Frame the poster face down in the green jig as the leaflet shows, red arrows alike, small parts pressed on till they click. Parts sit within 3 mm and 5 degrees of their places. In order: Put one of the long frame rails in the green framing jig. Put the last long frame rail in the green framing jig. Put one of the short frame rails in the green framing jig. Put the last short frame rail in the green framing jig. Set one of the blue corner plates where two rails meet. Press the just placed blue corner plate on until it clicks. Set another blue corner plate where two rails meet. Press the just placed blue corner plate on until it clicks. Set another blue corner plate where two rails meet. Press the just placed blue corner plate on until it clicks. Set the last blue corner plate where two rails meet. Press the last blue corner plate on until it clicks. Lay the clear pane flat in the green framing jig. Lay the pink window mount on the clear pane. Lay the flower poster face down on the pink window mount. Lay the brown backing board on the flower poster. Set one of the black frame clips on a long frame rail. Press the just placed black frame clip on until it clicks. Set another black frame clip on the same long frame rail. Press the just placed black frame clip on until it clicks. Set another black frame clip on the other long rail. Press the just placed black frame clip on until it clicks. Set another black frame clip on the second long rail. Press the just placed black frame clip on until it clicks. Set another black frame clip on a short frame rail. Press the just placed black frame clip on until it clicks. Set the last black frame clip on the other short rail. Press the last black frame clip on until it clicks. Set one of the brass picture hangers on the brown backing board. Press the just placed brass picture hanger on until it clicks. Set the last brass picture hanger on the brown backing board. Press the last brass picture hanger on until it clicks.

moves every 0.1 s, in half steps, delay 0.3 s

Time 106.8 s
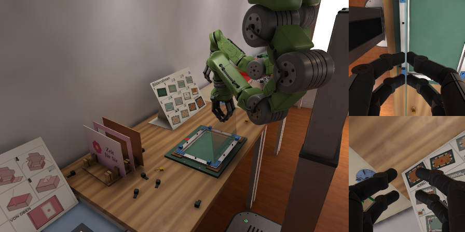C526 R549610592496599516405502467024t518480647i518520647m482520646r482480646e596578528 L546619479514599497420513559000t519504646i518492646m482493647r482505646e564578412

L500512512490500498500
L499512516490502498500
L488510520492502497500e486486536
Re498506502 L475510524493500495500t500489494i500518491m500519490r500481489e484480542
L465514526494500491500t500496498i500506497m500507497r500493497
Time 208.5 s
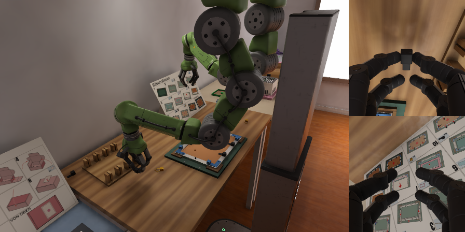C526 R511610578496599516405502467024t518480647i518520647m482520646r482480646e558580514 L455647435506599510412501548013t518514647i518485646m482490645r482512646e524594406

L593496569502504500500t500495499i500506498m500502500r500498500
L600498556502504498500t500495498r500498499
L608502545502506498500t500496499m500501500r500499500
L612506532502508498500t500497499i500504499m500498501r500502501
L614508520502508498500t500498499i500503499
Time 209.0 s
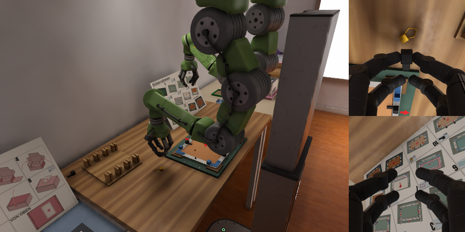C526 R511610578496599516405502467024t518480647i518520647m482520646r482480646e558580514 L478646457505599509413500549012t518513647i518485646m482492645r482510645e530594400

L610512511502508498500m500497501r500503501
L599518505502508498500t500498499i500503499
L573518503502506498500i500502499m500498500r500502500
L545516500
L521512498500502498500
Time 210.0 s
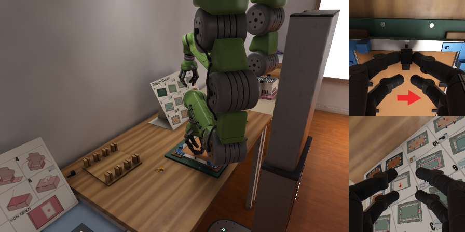C526 R511610578496599516405502467024t518480647i518520647m482520646r482480646e558580514 L515651465506599510418499557013t518514647i518484646m482489646r482513646e528594384

L500500498
Lt500496498i500506498m500499500r500501500
L498500500t500497499i500505499m500498501r500502501
Li500504499m500497501r500503501
Lt500497499i500503499m500497501r500503501
Lt500498499m500497501r500503501
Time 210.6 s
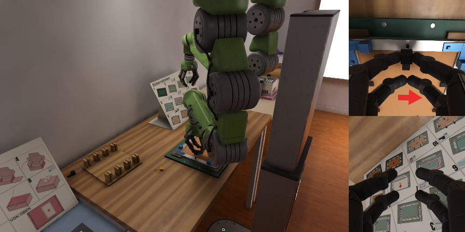C526 R511610578496599516405502467024t518480647i518520647m482520646r482480646e558580514 L515651465507599510418500557012t518513647i518485646m482493644r482508644e528594384

Li500502499
L500504498i500503499
L501512496504500501500t500496498i500505498m500502499r500498499
L499520494t500494498i500509497m500505498r500495498
L499520494t500493498i500510497m500506498r500494498
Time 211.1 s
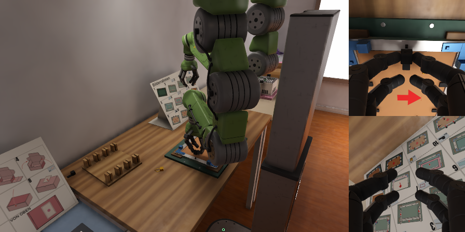C526 R511610578496599516405502467024t518480647i518520647m482520646r482480646e558580514 L515651465507599510418500557013t518514647i518484646m482490646r482512646e528594384

L500516498t500496499i500507498m500503499r500497499
L502512500t500499500i500501500m500498501r500502501
L500508500t500501500i500499500m500496501r500504501
L500504498t500502500i500498500m500495501r500505501
L500502498t500502500i500497500m500495501r500505501
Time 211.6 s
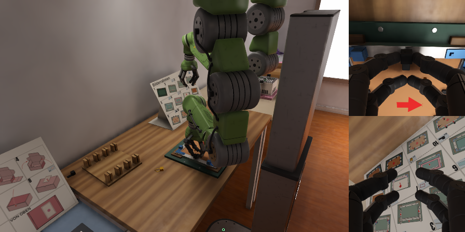C526 R511610578496599516405502467024t518480647i518520647m482520646r482480646e558580514 L515656465507599511418499557012t518513647i518485646m482494644r482508644e529595382

Lt500503499m500495500r500505500
L502500498t500504500i500496500m500493501r500505501
Lt500504500i500498500m500493501r500505501
hold
Lt500495500i500505500m500503501r500498501
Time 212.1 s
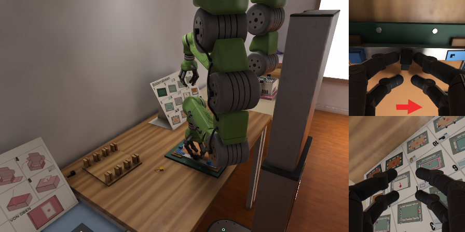C526 R511610578496599516405502467024t518480647i518520647m482520646r482480646e558580514 L515657465507599512418499557019t518516646i518482647m482487645r482515645e529595383

Lm500504501r500496501
Li500505500
Lt500496498i500505498m500505498r500495498
Lt500491497i500513495m500513495r500488495
Lt500490496i500516494m500515494r500486494
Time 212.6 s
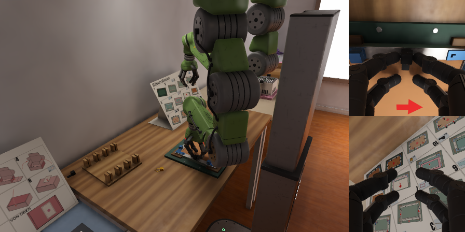C526 R511610578496599516405502467024t518480647i518520647m482520646r482480646e558580514 L515657465507599512418499557015t518514647i518484647m482485647r482516647e529595382

Lt500489495i500517493m500513494r500487494
Lt500490496i500514494m500507497r500493497
Lt500493497i500510496m500503499r500497499
Lt500495498i500508497m500501500r500499500
Lt500496498i500507498m500499500r500500501
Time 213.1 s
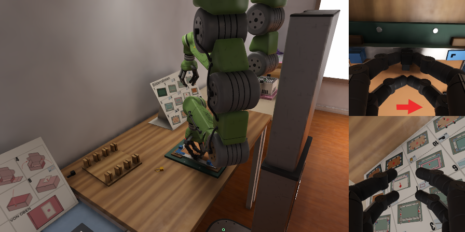C526 R511610578496599516405502467024t518480647i518520647m482520646r482480646e558580514 L515657465507599512418499557011t518513646i518486646m482495643r482507643e529595382

L500500498i500505498m500498500r500501500
L500500498500496500500t500497498r500501500
L500500498500492500500t500496499i500506498
L500498500502492500500t500493498i500510497m500504499r500497499
L500498500502494500500t500495499i500507498m500503499
L500500498t500499500i500502500m500501500r500499500
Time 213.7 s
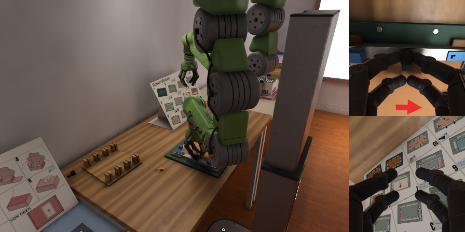C526 R511610578496599516405502467024t518480647i518520647m482520646r482480646e558580514 L515657465506599512417499556012t518513646i518485646m482492644r482508644e529595382

Lt500501499i500499499m500498500r500501500
Lt500502499i500498499m500497500r500503500
Lt500502499i500498499m500496500r500503500
Lt500503500i500497500m500496500r500504500
Lt500503501i500497501m500494501r500506501
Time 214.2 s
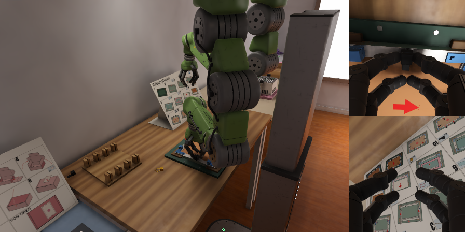C526 R511610578496599516405502467024t518480647i518520647m482520646r482480646e558580514 L515657465506599513415498553014t518514646i518484646m482492644r482508644e529595382

Lt500503501m500493502r500507502
Lm500493502r500507502
Lt500502500
Lm500496501r500503501
Lr500502501
